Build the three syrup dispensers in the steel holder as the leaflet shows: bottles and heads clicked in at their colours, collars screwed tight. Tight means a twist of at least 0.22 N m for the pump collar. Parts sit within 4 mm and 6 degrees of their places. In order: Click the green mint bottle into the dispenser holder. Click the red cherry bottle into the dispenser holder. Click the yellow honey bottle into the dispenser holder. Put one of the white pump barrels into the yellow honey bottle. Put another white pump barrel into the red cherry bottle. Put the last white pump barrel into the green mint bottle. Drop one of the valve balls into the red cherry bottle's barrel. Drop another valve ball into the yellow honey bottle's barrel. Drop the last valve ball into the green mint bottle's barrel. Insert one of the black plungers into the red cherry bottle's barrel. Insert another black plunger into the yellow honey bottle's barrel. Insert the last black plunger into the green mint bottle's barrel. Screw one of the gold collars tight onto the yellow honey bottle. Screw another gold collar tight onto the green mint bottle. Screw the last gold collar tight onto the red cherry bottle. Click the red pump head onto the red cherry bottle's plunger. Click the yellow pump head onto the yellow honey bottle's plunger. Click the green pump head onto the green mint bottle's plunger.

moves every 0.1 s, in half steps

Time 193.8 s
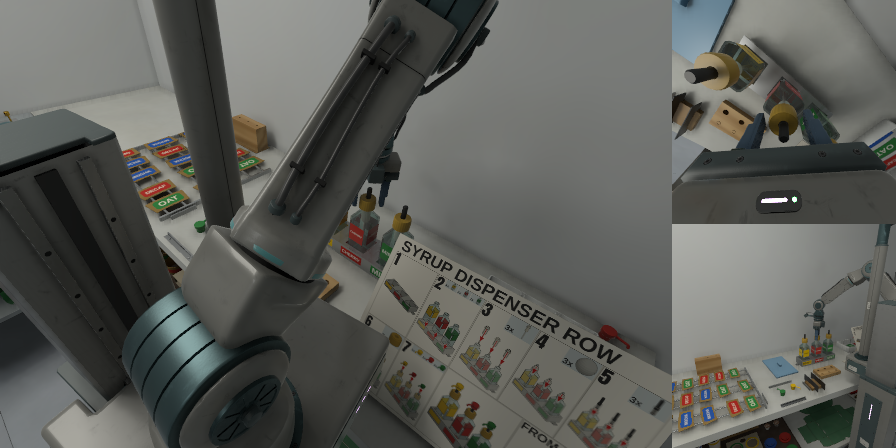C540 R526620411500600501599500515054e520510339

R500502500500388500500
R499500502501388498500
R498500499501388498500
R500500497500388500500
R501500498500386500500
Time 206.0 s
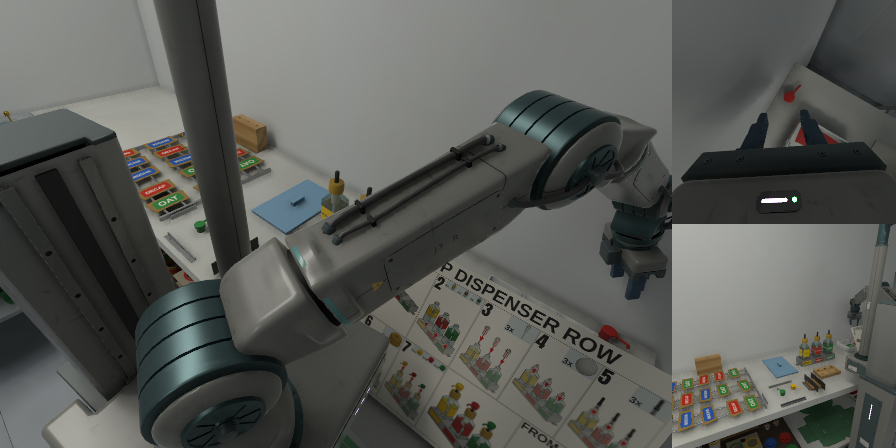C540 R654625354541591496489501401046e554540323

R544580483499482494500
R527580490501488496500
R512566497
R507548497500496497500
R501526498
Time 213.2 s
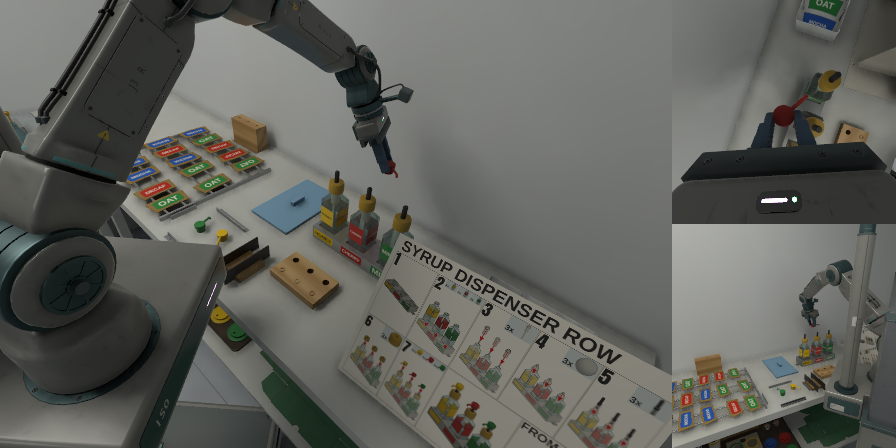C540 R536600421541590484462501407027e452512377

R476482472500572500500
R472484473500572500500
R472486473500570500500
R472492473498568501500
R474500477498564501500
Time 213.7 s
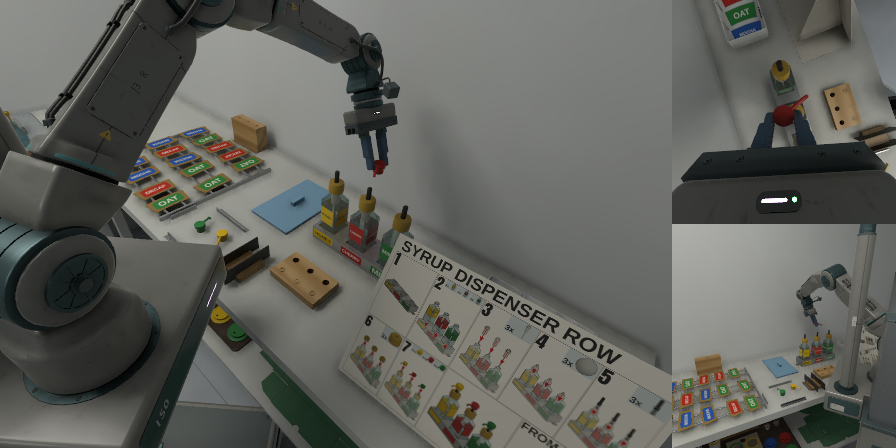C540 R528596414522590463414501450027e451517382

R479512483500556500500
R487516491500544500500
R493512494500524500500
hold
hold
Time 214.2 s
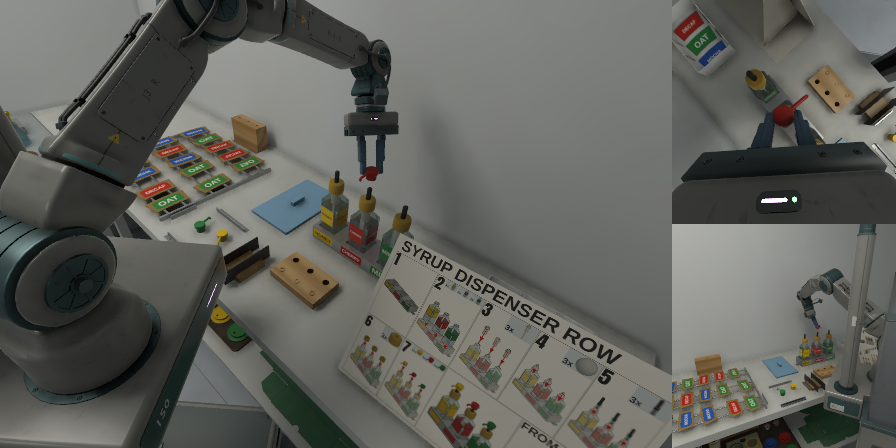C540 R525599411509590458402501480027e454521384

hold
hold
hold
R502500499
hold
hold
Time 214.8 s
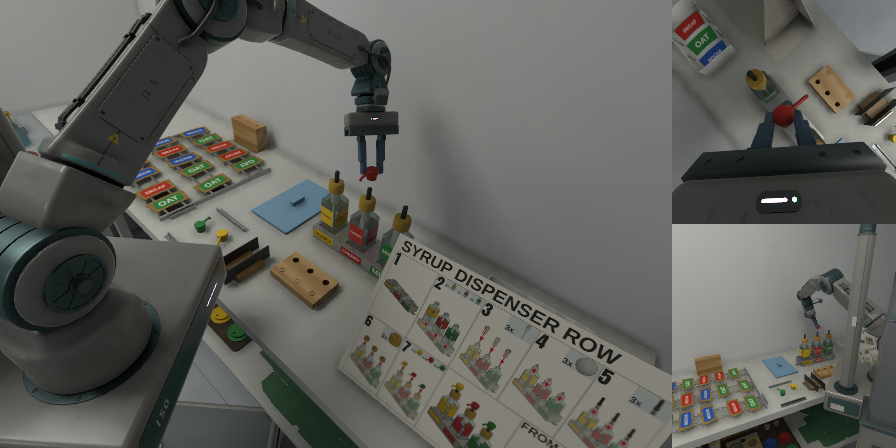C540 R525599411509590458402501480027e454521384

hold
R499510498
R500524500
R498528501
R500524500
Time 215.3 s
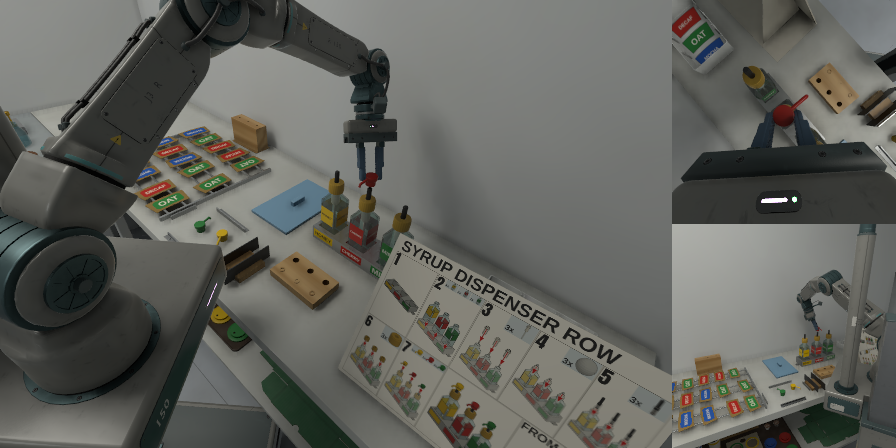C540 R525604411509590458402500480027e454523385

R500518500
R500516500
R499514498
R499512498
R499516498
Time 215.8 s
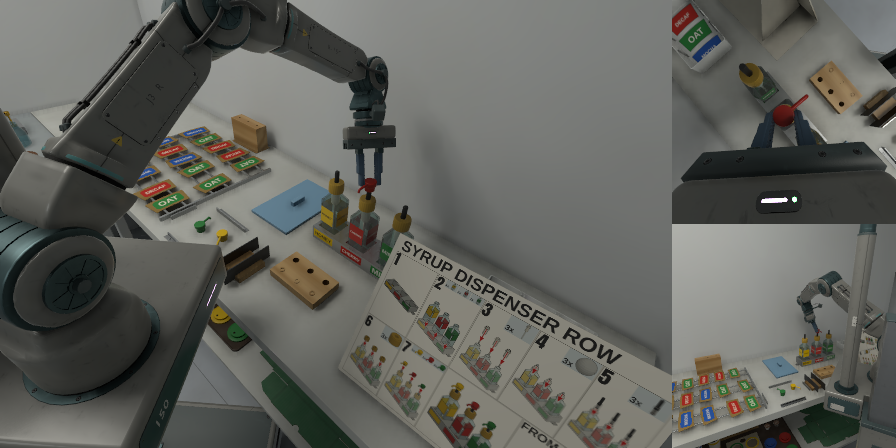C540 R525607411510590458402501480028e454524386

R500524500
R500530500
R500534500
hold
R500530500502500504500
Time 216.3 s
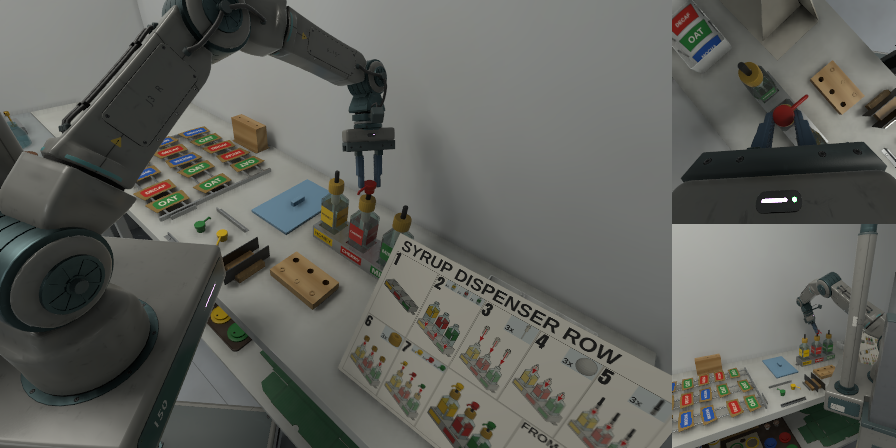C540 R525608411510590457402501480028e455525386

hold
hold
R500514500
R500502500501500502516
R499498498
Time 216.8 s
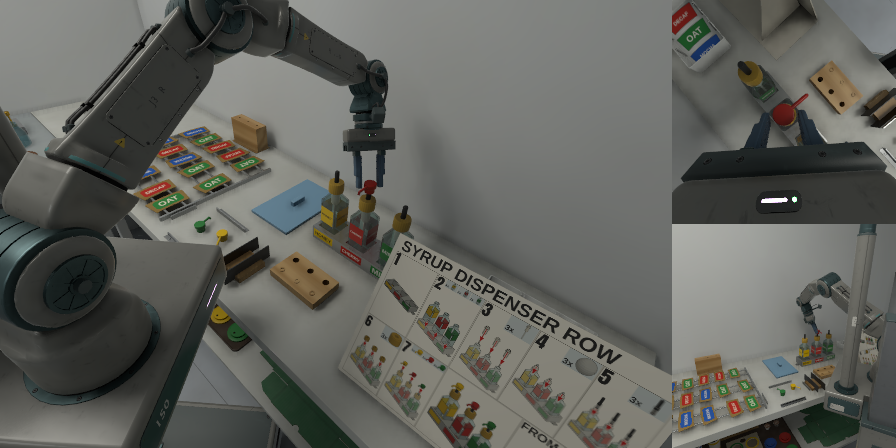C540 R525609411509590457402500480044e455525386

hold
hold
R500496500
R501488502
R500476500
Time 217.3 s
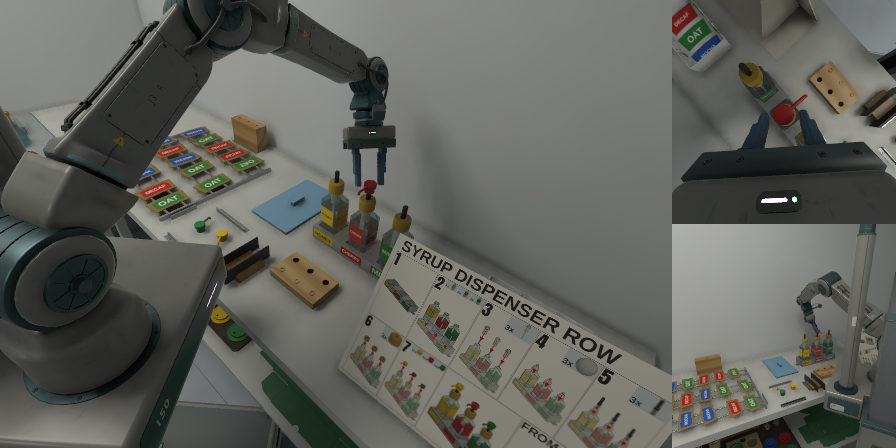C540 R525606411509590457402500480044e455524386

R501470493
R501472488
R503482488
R503494488
hold
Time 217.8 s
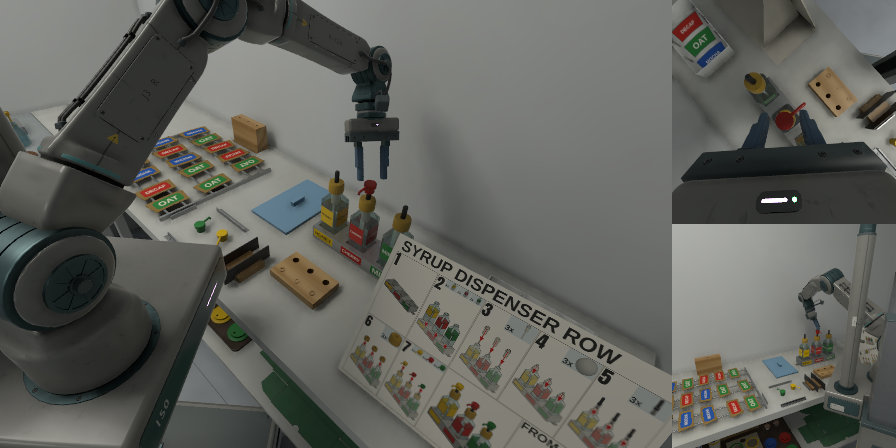C540 R526602408509590457402500480044e454521383

hold
hold
R499500498500500500460
R499500498500500500460
R500500500500500500474
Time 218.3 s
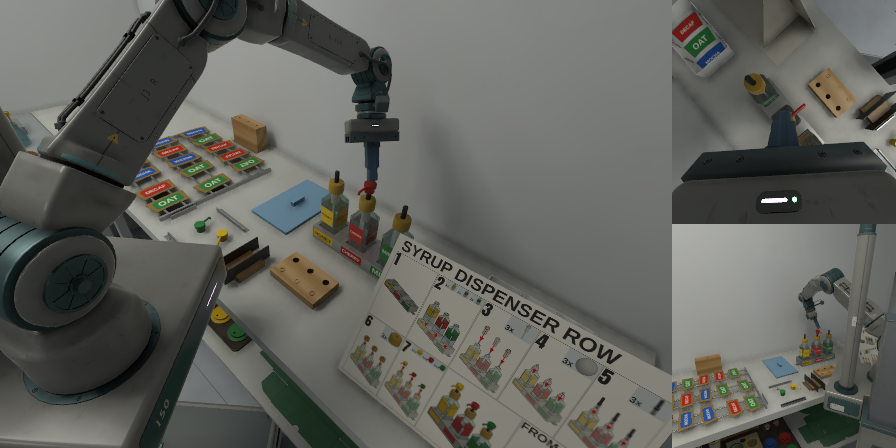C540 R526602408509590457402500480000e454521383

hold
R500504500
R499510498
R500516500
R500520500
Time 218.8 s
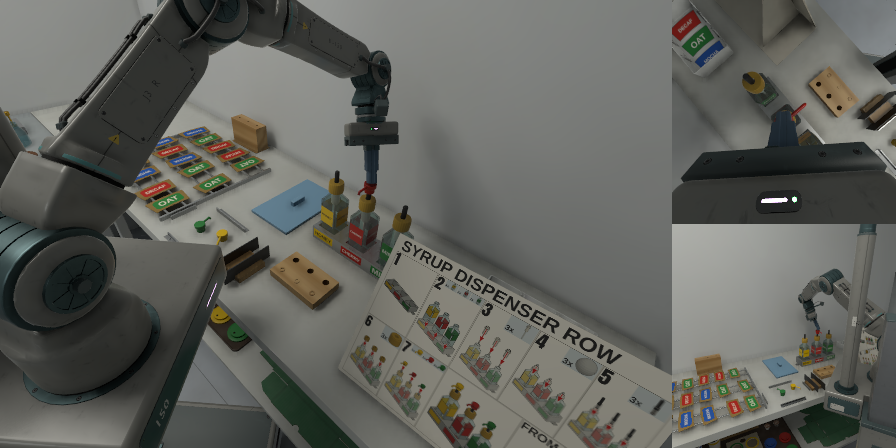C540 R526604408509590457402500480000e454521384

R500522500
R499530498
R502534499501500502500
hold
hold
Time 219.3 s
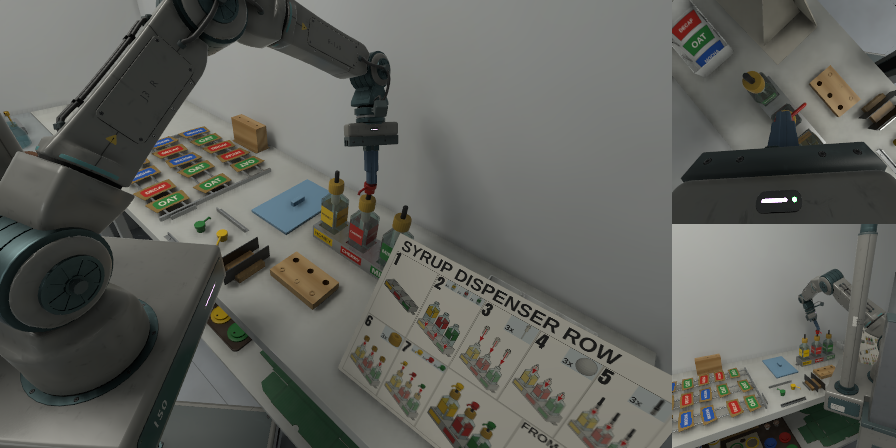C540 R526604408510590458402501480000e454522384

R499524498
R499514498
R501504497
R499490498
R497472499501494502500
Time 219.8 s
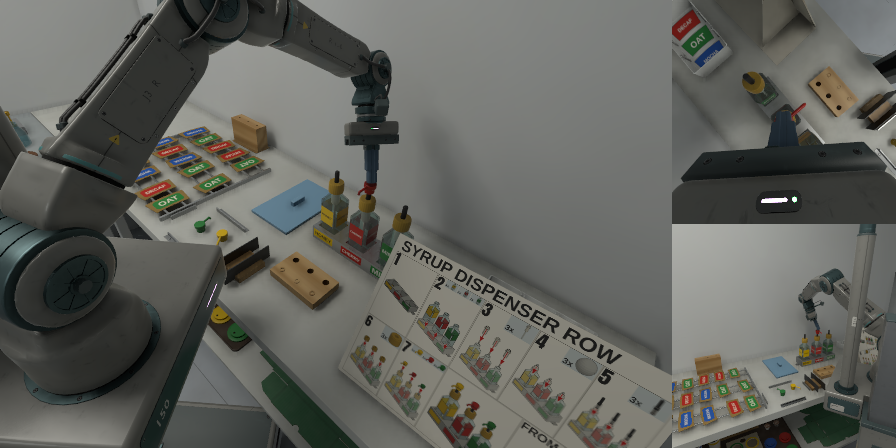C540 R526603408509590457402500479000e454521384

R489460501503484501500
R460474505507466501500
R433494512510448502540
R412514515511434506540
R405530513511426508540
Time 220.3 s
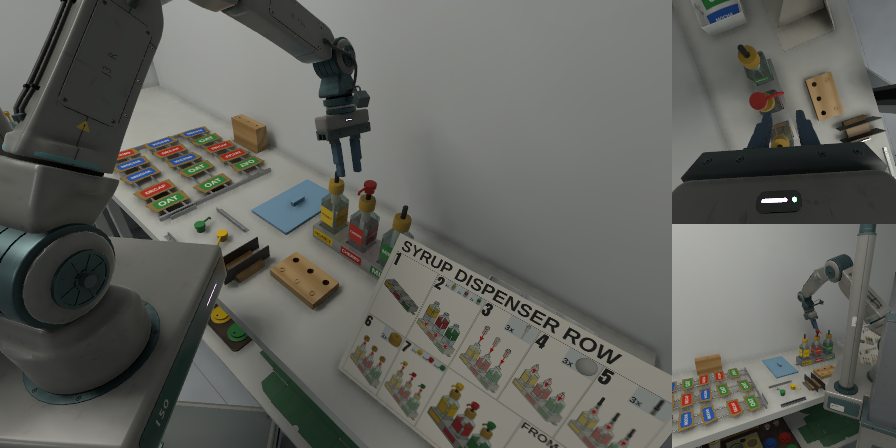C540 R510600411522593471420500440043e442507376

R400540513509422509512
R399542516509422509500
R399544516508424512500
R398544514506424513500
R398544512504424514500
